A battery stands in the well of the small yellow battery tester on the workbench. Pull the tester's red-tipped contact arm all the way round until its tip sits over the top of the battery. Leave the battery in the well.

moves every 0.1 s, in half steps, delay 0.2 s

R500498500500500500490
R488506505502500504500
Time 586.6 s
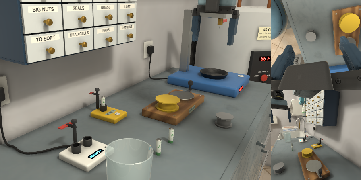C521 R554537446500600500416500555094e613461354

R469520512505500508480
R445536522507500514500
R426550529509500521488
R416554532512500525500
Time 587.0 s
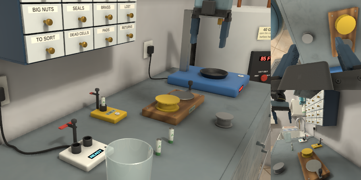C521 R546542450492600504417492555070e611463356

R410554534512500525489
R410552534512500525500
R410554534514500525489
R410552534514500525500
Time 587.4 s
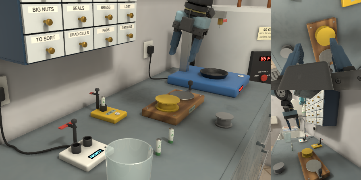C521 R529553456477597511419475554054e605466363

R410550534514500525489
R410548534514500525500
R408548534512500525489
R408548536512500525500
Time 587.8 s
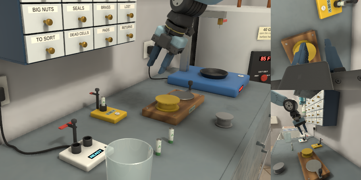C521 R508566464459589521426454550030e598472371

R408544536514500525500
R412538532514500525500
R420536529512500523500
R433526525509500519500
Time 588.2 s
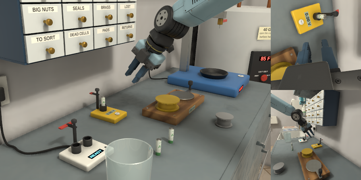C521 R491574470446580527434440546024e592480382

R449518517507500514500
R469506510505498510500
R486502505
hold
